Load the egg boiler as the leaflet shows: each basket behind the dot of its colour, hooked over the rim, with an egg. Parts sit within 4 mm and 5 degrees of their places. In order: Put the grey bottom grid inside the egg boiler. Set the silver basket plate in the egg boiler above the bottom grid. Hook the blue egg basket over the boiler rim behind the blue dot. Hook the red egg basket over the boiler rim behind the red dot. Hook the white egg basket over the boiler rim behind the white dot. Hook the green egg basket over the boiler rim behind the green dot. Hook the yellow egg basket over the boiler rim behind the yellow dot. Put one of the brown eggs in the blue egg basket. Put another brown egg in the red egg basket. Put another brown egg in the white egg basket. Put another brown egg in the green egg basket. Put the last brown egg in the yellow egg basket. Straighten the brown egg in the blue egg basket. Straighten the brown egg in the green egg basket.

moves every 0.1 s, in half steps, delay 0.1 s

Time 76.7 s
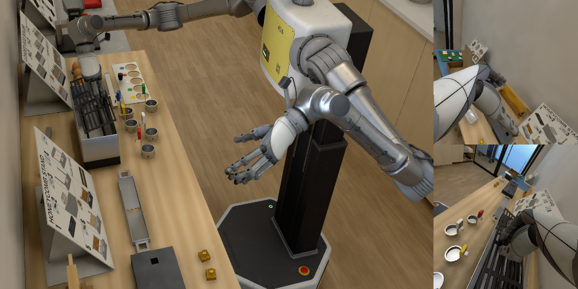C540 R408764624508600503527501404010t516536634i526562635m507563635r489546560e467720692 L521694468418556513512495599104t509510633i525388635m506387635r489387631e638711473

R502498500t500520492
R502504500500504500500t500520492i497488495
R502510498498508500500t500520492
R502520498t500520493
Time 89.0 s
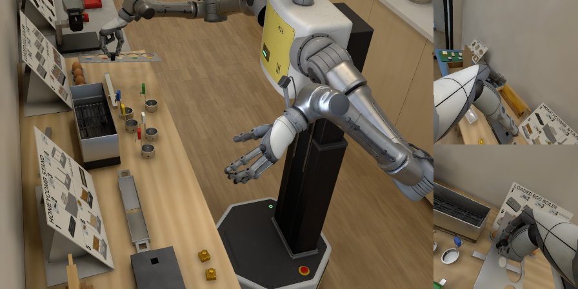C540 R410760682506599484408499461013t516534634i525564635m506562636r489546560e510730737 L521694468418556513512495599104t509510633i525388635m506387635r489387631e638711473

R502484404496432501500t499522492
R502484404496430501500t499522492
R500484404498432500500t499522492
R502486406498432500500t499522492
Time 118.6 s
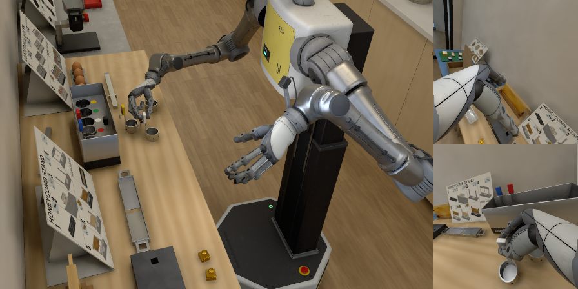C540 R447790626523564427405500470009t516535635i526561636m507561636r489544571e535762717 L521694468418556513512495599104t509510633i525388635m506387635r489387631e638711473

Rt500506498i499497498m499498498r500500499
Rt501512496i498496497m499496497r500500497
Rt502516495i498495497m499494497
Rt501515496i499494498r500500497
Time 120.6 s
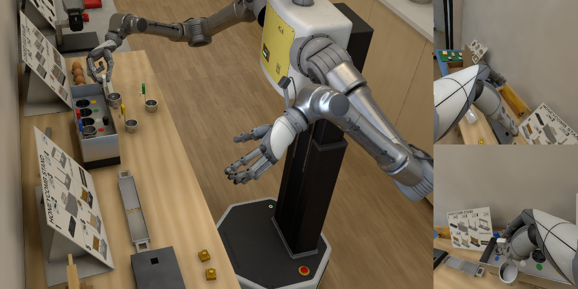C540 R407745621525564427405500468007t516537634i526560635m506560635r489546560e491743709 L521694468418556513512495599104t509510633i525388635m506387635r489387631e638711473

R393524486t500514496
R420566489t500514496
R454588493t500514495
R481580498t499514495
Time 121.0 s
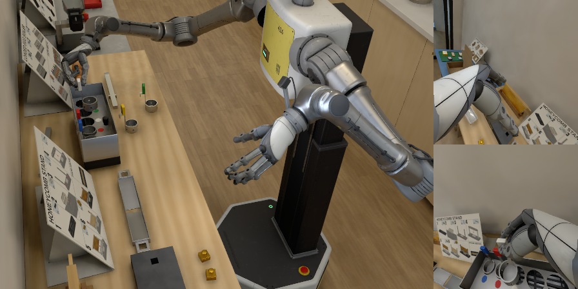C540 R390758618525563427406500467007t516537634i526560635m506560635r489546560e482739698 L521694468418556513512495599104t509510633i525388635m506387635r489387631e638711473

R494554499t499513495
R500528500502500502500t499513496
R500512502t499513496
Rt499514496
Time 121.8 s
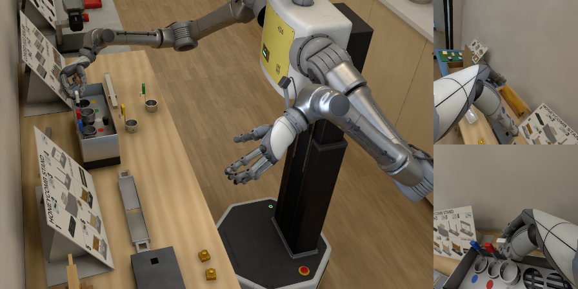C540 R389763618525564427405500468007t516537634i526560635m507561635r489546560e482741695 L521694468418556513512495599104t509510633i525388635m506387635r489387631e638711473

R498504500t499513495
R492510500500502500500t499513495
R492516500t498513496
R496520501498502500500t498513496
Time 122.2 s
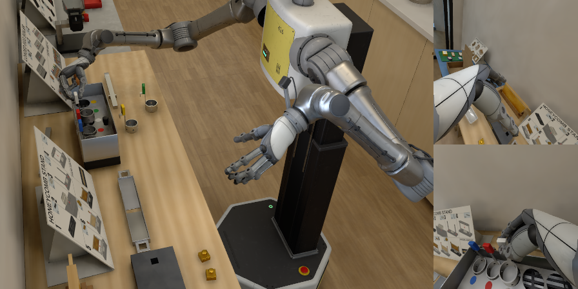C540 R387765617524564427405500469007t516537634i526560635m507561635r489546560e481741694 L521694468418556513512495599104t509510633i525388635m506387635r489387631e638711473

R500524502498502500500t498513496
R500524502t498513496
R500522502t498513496
R500518502t498513496
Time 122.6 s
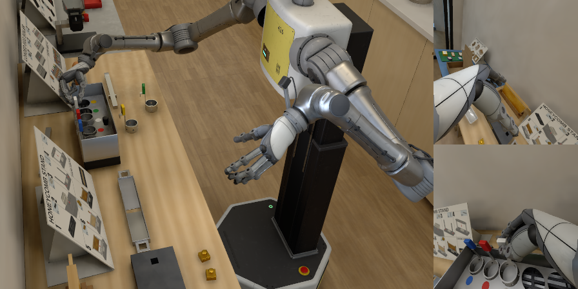C540 R387771617523564427405500469007t516537634i526560635m507561635r489546560e482743692 L521694468418556513512495599104t509510633i525388635m506387635r489387631e638711473

R502510502t498513496
R502504502t498513496
Rt498513496
Rt498513496
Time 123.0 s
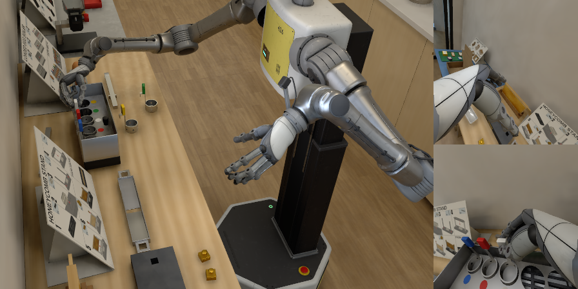C540 R387772617523564427405500469007t516537634i526560635m507561635r489546560e482743692 L521694468418556513512495599104t509510633i525388635m506387635r489387631e638711473

Rt498513496
Rt498513496
Rt498510497i499495498m500496498
R502500502t499503499i500498499m500499499
Rt500499500i500501500m500501500
hold
Ri500501500m500501500
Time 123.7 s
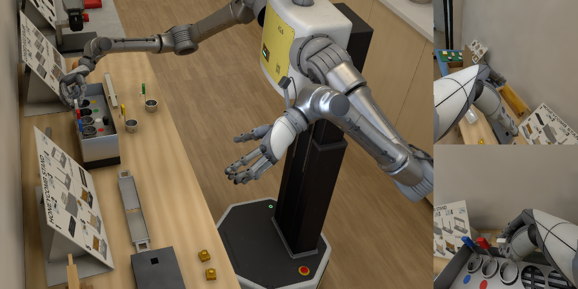C540 R387772617523564427405500469010t516535634i526561635m507562635r489546560e482743692 L521694468418556513512495599104t509510633i525388635m506387635r489387631e638711473

Rt500499500i500501500m500501500
Rt500497500i500503500m500503500
Rt499493500i500508500m500508500r500499503
R500496502t499491500i500511500m500511500r500499506
R500484502t499494500r500499506
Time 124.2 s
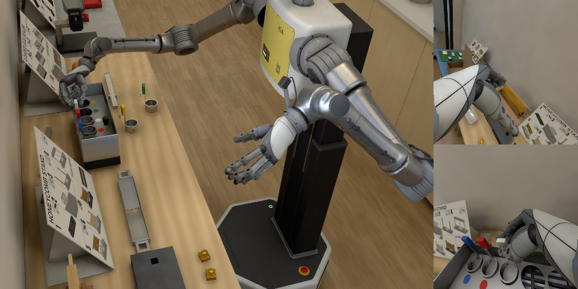C540 R387772617523564427405500469021t515530634i526568635m507568635r489546562e482743692 L521694468418556513512495599104t509510633i525388635m506387635r489387631e638711473

R503468504t500498500r500499506
R507448507t500501500r500499505
R518436517500502500500r500499504
R543452545500506500500
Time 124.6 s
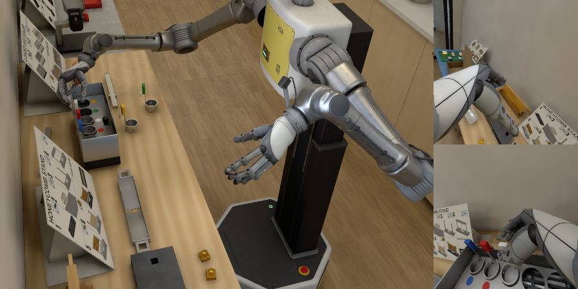C540 R388763618523564427405500470031t515527634i526574635m507574635r489544570e483742696 L521694468418556513512495599104t509510633i525388635m506387635r489387631e638711473

R571480574500508500500
R589508591500508498500
R592520596498508498500
R592530594498508498500
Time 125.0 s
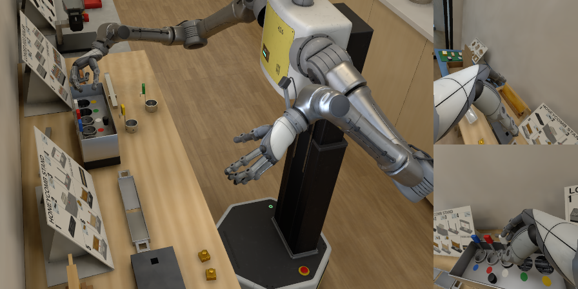C540 R402762632518565426403500476030t515527634i526574635m507574635r489544571e500747713 L521694468418556513512495599104t509510633i525388635m506387635r489387631e638711473

R592532594500508500500
R593532592500506500500
R594532594500506498500
R594532594500508498500
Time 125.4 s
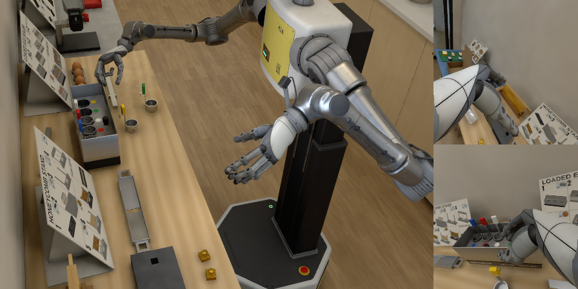C540 R420768651513565425402499482030t515527634i526574635m507574635r489544571e522749728 L521694468418556513512495599104t509510633i525388635m506387635r489387631e638711473

R592532594498508498500e613494547
R587532589498506498500
R578534579500504498500
R551536551
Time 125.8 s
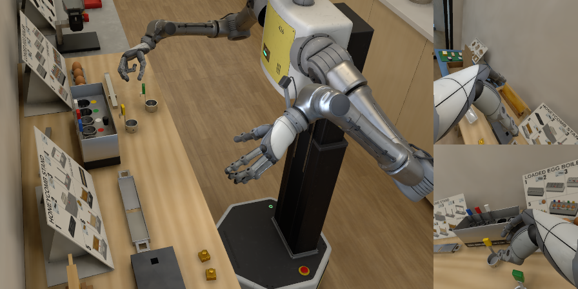C540 R437774669509564424401500488030t515527634i526574635m507574635r489544571e545747737 L521694468418556513512495599104t509510633i525388635m506387635r489387631e638711473

R523534522
R505524507
R500512502500500500500
hold
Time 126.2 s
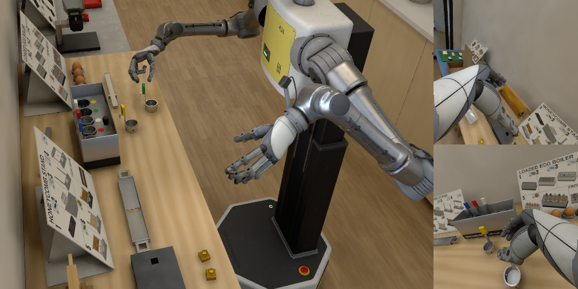C540 R442780674509564424401500488030t515527634i526574635m507574635r489544571e548747737 L521694468418556513512495599104t509510633i525388635m506387635r489387631e638710473

hold
hold
hold
hold
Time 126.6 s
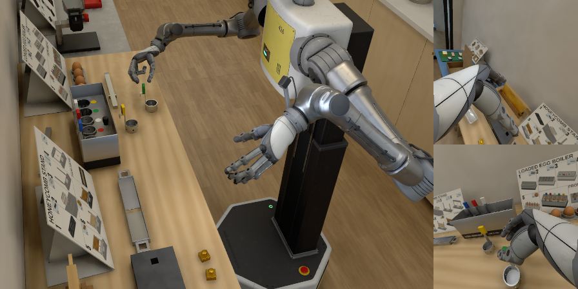C540 R442780674509564424401500488030t515527634i526574635m507574635r489544571e548747737 L521694468418556513512495599104t509510633i525388635m506387635r489387631e638710473

R502500500
hold
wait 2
R502510502t500503500i500496500m500497500
R502522502t501504500i500495500m500495500
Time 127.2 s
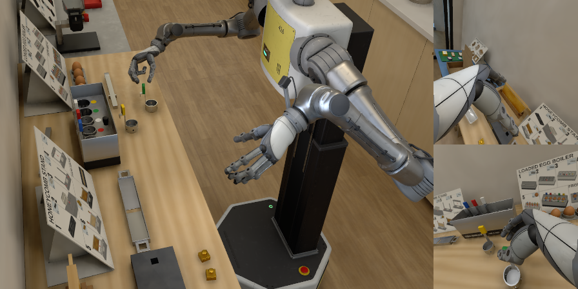C540 R442781674509564424401500488030t515527634i526574635m507574635r489544571e548748736 L521694468418556513512495599104t509510633i525388635m506387635r489387631e638710473

R502530502i500495500m500495500
R502530502t501503500i500494500m500495500
R502528502t500503500i500495500m500495500
R502522502t500503500i500494500m500495500
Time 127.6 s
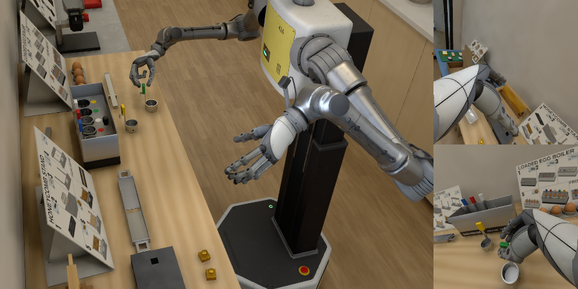C540 R442788674509564424401500488017t516532634i526565636m507567635r489544571e548750735 L521694468418556513512495599104t509510633i525388635m506387635r489387631e638710473

R502512502t501503500i500494500m500495500
Rt501503501i500494500m500495500
Rt501504501i500494500m500495500
Rt500499500i500499499m500495500
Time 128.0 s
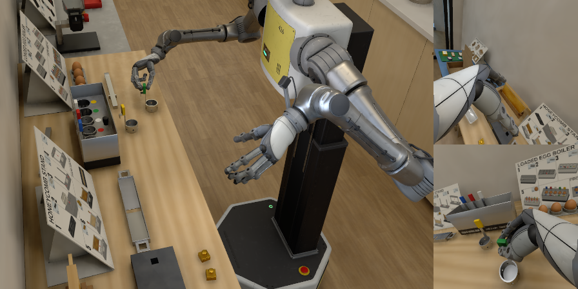C540 R442789674509564424401500488009t516535635i526560636m507561636r489544571e548750734 L521694468418556513512495599104t509510633i525388635m506387635r489387631e638710473

R502500502t501505499i499496499m500498499
Rt501511497i498495498m500497498r500500498
Rt502517495i498493498m500495497r500500497
Rt502517495i498492497m499494497r500500497
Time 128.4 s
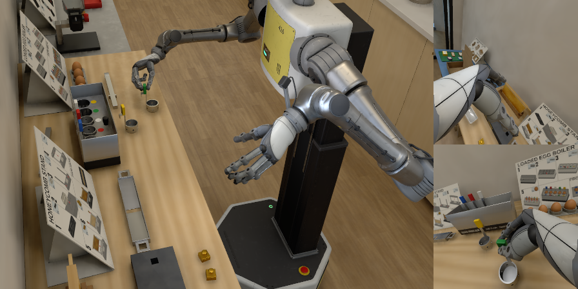C540 R442789674509564424401500488008t516535635i526559636m507560636r489544570e548750734 L521694468418556513512495599104t509510633i525388635m506387635r489387631e638710473

Rt502517495i498490497m499492497r500500497
R502496500t502516495m499492496r500500497
R502484502t501516495r500500497
R502466502t501516495r500501497
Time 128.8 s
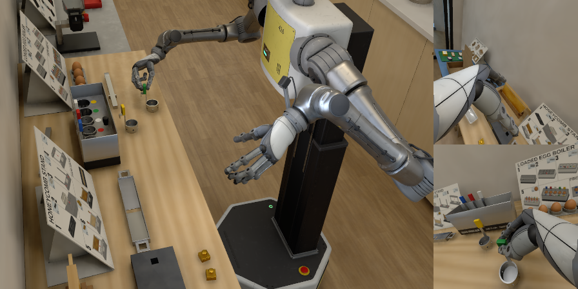C540 R442788674509564424401500488007t516536635i526559636m507560635r489544565e548750734 L521694468418556513512495599104t509510633i525388635m506387635r489387631e638710473

R499436496500496500500t501516495m500493497r500501497
R494410489498492500500t501517495r500501497
R483394473498488500500t501517495
R473392456500484500500t501517495r500501498
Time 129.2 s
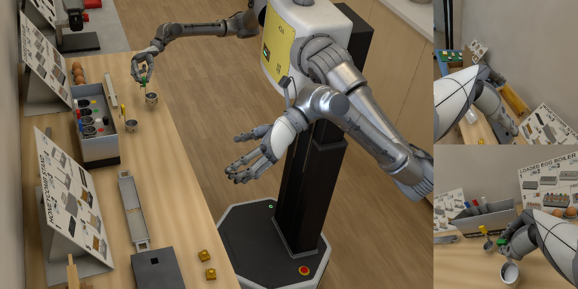C540 R441775673512564424401500485007t516536635i526558636m507560636r489545562e544744739 L521694468418556513512495599104t509510633i525388635m506387635r489387631e638710473

R467394443500482500500t501517494
R463398438500482500500t501517494i498491496r500501499
R466404439500484500500t501517494
R471414446500486500500t501516495
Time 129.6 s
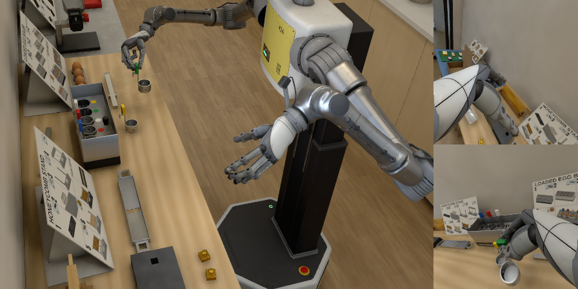C540 R434752659522565427404500472007t516536635i526558636m507560636r489546560e526737740 L521694468418556513512495599104t509510633i525388635m506387635r489387631e638710473

R481436463498490500500t501516495i498492497
R490460478t501516495
R496480491t501516495
Rt501516495
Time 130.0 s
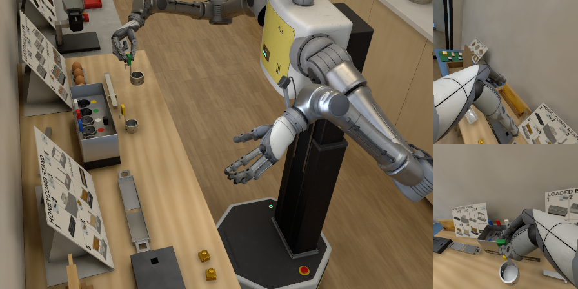C540 R430742653525564428405500467007t516536635i526558636m507560636r489546560e518734739 L521694468418556513512495599104t509510633i525388635m506387635r489387631e638711473

R500498500t501516495
Rt501516495
Rt501516495
R502498502t501516495
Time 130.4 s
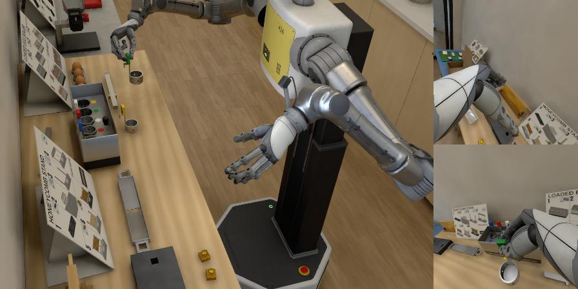C540 R430742653525564427405500468007t516536635i526558636m507560636r489546560e517734738 L521694468418556513512495599104t509510633i525388635m506387635r489387631e638711473

Rt501516495
Rt501516495
Rt501516495
R502498502t501516495e499506496
Rt501516495
Rt501516495
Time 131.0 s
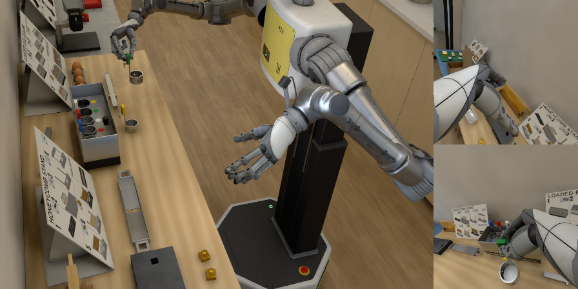C540 R430742653525564427405500468007t516536635i526558636m507560636r489546560e518735738 L521694468418556513512495599104t509510633i525388635m506387635r489387631e638711473

Rt501516495
R504498501t501516495
Rt501516495m499492496 B502497500
R502498502t502516495 B510487500
Rt502516495 B519474500
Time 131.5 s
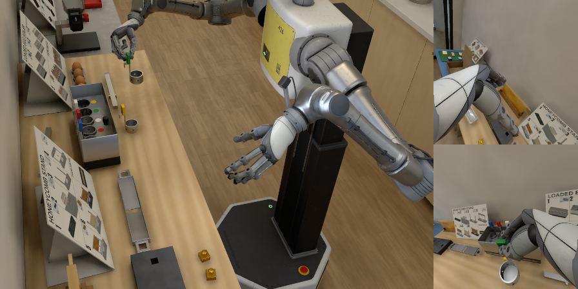C540 R430741654525564428405500468007t516536635i526558636m507560636r489546560e516735739 L520694469418556513512495599104t509510633i525388635m506387635r489387631e636711474

Rt502516495 B528463499
Rt502516495 B532457499
Rt502516495 B532457499
Rt502516495 B526464500
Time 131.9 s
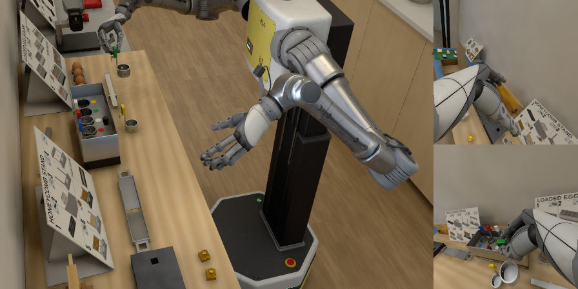C540 R411743668525564427405500468007t516536635i526558636m507560636r489546560e500735752 L501694483419557513513496599104t509510633i525388635m506387635r489387631e619710486

Rt502516495 B518476500
Rt502516495 B508489500
Rt502516495
Rt502516495
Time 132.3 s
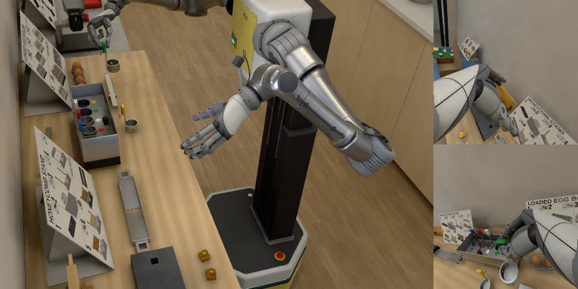C540 R406742672525564427405500468007t516536635i526558636m507560636r489546560e494735757 L496694487418556513512495599104t509510633i525388635m506387635r489387631e614711492

Rt502516495
Rt502516495
Rt502516495
Rt502516495
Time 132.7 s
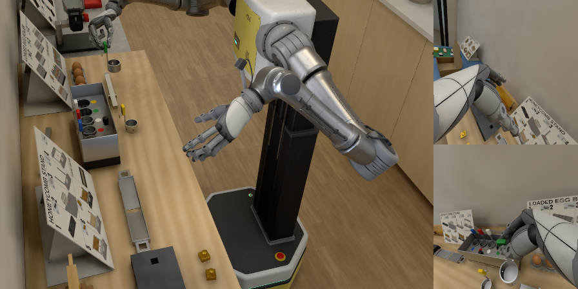C540 R406742672525564427405500468007t516536635i526558636m507560636r489546560e493735756 L496694487418556513513495599104t509510633i525388635m506387635r489387631e613710491

Rt502516495
Rt502517495
Rt502517495
Rt502517495
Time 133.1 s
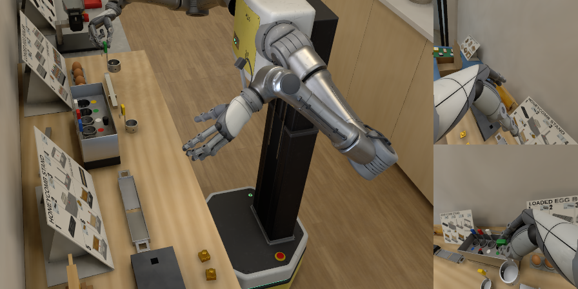C540 R406742672525564427405500468007t516536635i526558636m507560636r489546560e493735756 L497694486418556513513495599104t509510633i525388635m506387635r489387631e613711491

R497498494t502517495
R492496481t502517495
R479500455t502517495
R465506427t502517495
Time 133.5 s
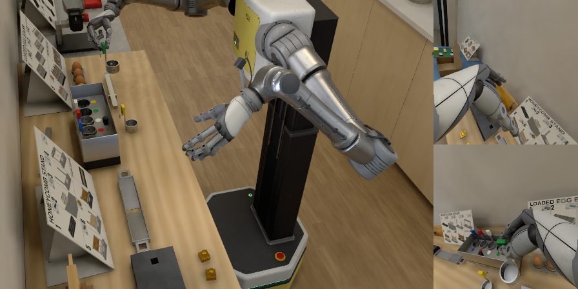C540 R404742668525564427405500468007t516536635i526558636m507560636r489546560e490736754 L496694487418556513513495599104t509510633i525388635m506387635r489387631e613711491

R453512405t502517495
R448514392t502517495
R445520388t502517494
R446526390t502517494
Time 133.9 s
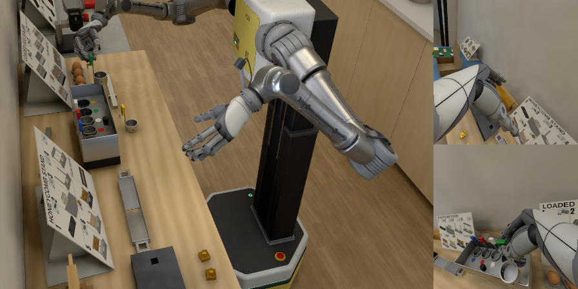C540 R392746644526564427406501467007t516536635i526558636m507560636r489546560e475740739 L496694486418556513512495599104t509510633i525388635m506387635r489387631e613710491

R454544411t502517495
R465570438t502516495
R477574468t502516495
R487556488500502502500t502517495
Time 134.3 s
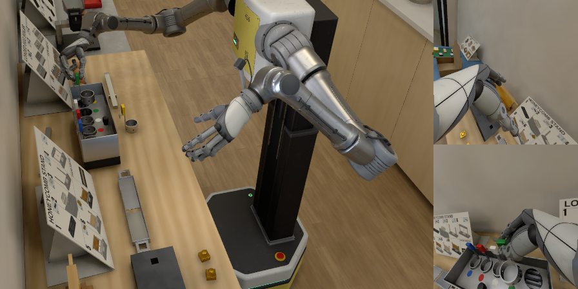C540 R385759632526564427406501467007t516536635i526558636m507560636r489546560e469745726 L496694486418556513513495599104t509510633i525388635m506387635r489387631e613711491

R496532501t502517495
R501514504t502517495
Rt502517495
Rt502517495
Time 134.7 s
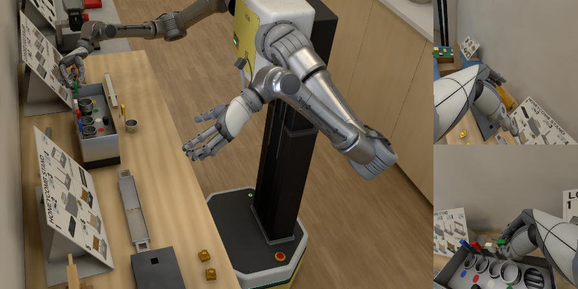C540 R384762632525564427405500468007t516536635i526558636m507560636r489546560e469747724 L496694486418556513513495599104t509510633i525388635m506387635r489387631e613711491

Rt502517494
Rt502517494i498493497
Rt502517494
Rt502516495
Rt502516495
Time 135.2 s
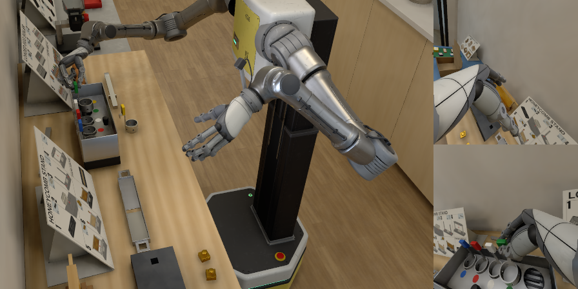C540 R384762632525564427405500468007t516536634i526559636m507560636r489546560e469747724 L496694486418556513513495599104t509510633i525388635m506387635r489387631e613711491

R500498502t502516495
Rt502516495
Rt501516495
Rt501516495
Rt501516495
R500500502t501516495
R496504503500504500500t501516495
R494506501500506500500t501516495
R492510502500508500500t501516495
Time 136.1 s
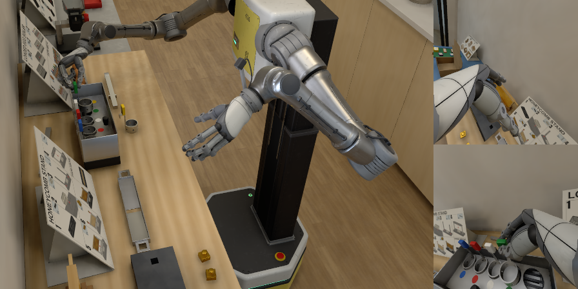C540 R383763632523564427405500470007t516536634i526559636m507560636r489546560e470748724 L496694486418556513513495599104t509510633i525388635m506387635r489387631e613711491

R492512500500508500500t501516495
R496518501t501516495
R500520502t501516495
R501522504t501516495
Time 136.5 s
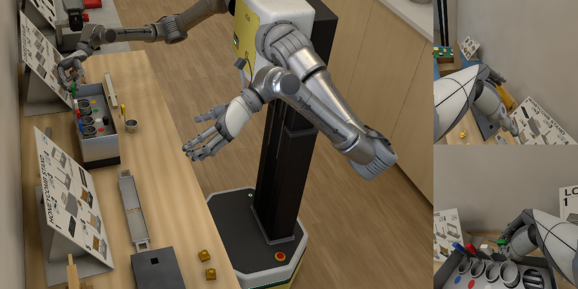C540 R382767632521564426404500473007t516536634i526559636m507560636r489546560e471749722 L496694486418556513513495599104t509510633i525388635m506387635r489387631e613711491

R500520502t501516495
R502518502t501516495
R502514502t501516495
R502508502t501516495
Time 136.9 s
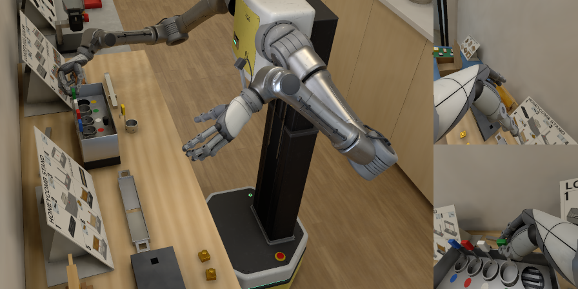C540 R382771632521564426404500473007t516536634i526559636m507560636r489546560e471750722 L496694486418556513513495599104t509510633i525388635m506387635r489387631e613711491

R502502502t501516495
Rt501516495
Rt501516495
R500498502t501516495
Rt501516495
Rt501512497i499495499m499494497
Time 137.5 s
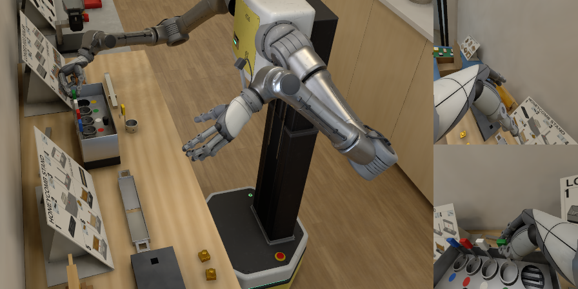C540 R382772632521564426404500473007t516536634i526559636m507560636r489546560e471751721 L496694486418556513513495599104t509510633i525388635m506387635r489387631e613711491

R502500502t500503499i500498499m500498499
Rt500499500i500500499m500501500
Ri500501500
Ri500501500m500501500
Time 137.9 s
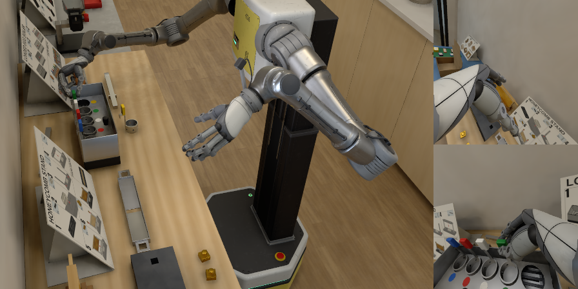C540 R382772632521564426404500473011t516534635i527561636m507561636r489546560e472751721 L496694486418556513513495599104t509510633i525388635m506387635r489387631e613711491

Rt500499500i500501500m500501500
Rt500497500i499503500m500503500
Rt499493500i499509500m500508500r500499504
R501496504t499492500i500512500m500511500r500499506
R501486504i500510500m500509500r500499506
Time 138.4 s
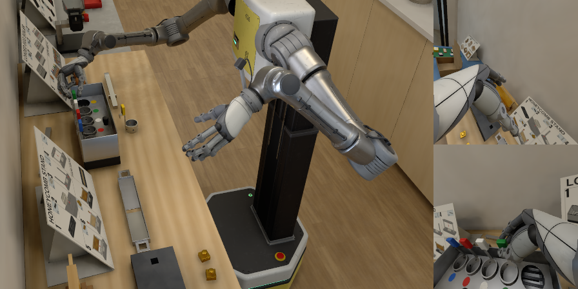C540 R382772632521564426404500473025t515528635i526569636m507569636r489545564e472751721 L496694486418556513513495599104t509510633i525388635m506387635r489387631e613711491

R502470502t500498500r500499506
R506450501t500501500r500498505
R519444502498502502500
R554462508498506509500
